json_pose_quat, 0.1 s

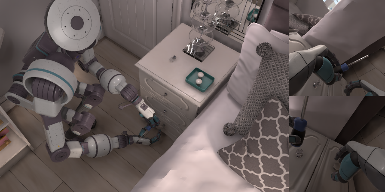R 586 62 200, 45 89 0, 88 -44 -18, 48, tips 21 23 153, 33 92 154, 9 92 154. L 582 6 371, 34 -9 -94, -84 42 -34, 25, tips 21 -33 153, 33 -77 154, 9 -80 154. Base. Camera 793 -895 2018, -15 55 -82, 97 23 -3
{"right": {"position": [0.586, 0.062, 0.200], "rotation": [0.423, -0.632, -0.315, -0.568], "gripper": 0.048, "thumb": [0.021, 0.023, 0.153], "index": [0.033, 0.092, 0.154], "middle": [0.009, 0.092, 0.154]}, "left": {"position": [0.582, 0.006, 0.371], "rotation": [0.122, -0.524, 0.833, -0.129], "gripper": 0.025, "thumb": [0.021, -0.033, 0.153], "index": [0.033, -0.077, 0.154], "middle": [0.009, -0.080, 0.154]}, "base": [0.000, 0.000, 0.000]}

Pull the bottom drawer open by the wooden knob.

{"right": {"position": [0.588, 0.062, 0.182], "rotation": [0.423, -0.632, -0.314, -0.569], "index": [0.033, 0.093, 0.155]}, "left": {"position": [0.583, 0.005, 0.354], "rotation": [0.122, -0.524, 0.833, -0.130], "gripper": 0.010, "thumb": [0.023, -0.071, 0.138], "index": [0.031, -0.060, 0.148], "middle": [0.008, -0.062, 0.146]}, "base": [0.000, 0.000, 0.001]}
